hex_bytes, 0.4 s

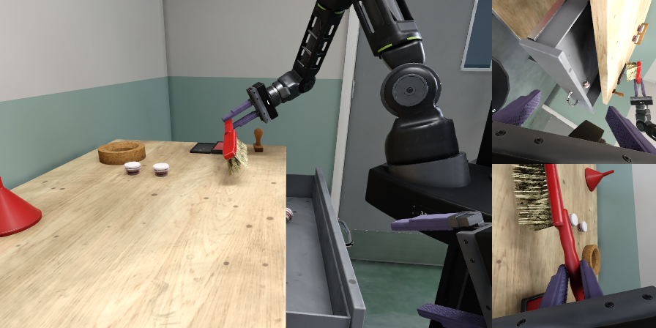R -50 185 945, -85 48 -24, -45 -88 -18, 21. L 243 277 381, -31 48 82, -26 -87 41, 110. Camera 1202, 0 32 95, 100 -1 0

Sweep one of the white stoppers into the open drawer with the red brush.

61A9F0AEE6CA4DD87AFFF8008007FF800800800000
